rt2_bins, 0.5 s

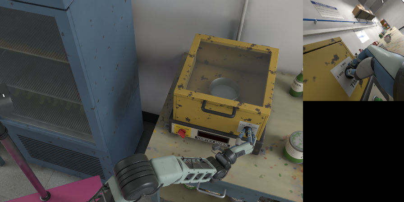R 1004 67 990, 58 81 0, 77 -56 31, 6, tips 13 29 104, 18 47 107, 4 47 105, -11 46 103, -23 41 92. Camera 457 -549 2147, 15 60 -78, 96 -29 -4

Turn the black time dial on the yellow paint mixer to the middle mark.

0 129 127 129 155 166 131 255 128 128 128 128 127 127 128 128 128 128 128 128 128 128 128
